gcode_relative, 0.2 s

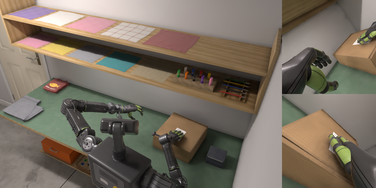R 568 -16 81, 22 -2 -98, 98 2 22, 29, tips 55 104 74, 27 142 98, 4 153 102, -18 145 98, -40 123 85. L 530 266 222, 41 -28 -87, -73 47 -50, 51, tips 15 -14 125, 21 -80 126, 4 -80 126, -12 -81 122, -28 -83 109. Base. Camera -555 -539 1384, 66 47 -58, 58 -81 0

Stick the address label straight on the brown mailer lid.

T1 G91 G1 X-0.7 Y-0.1 Z-0.1 A0.0 B0.0 C0.0 S13.9
T1 M100 (index) 0.0 -0.8 1.6
T2 G91 G1 X0.0 Y0.0 Z0.0 A0.0 B0.0 C0.0 S51.6
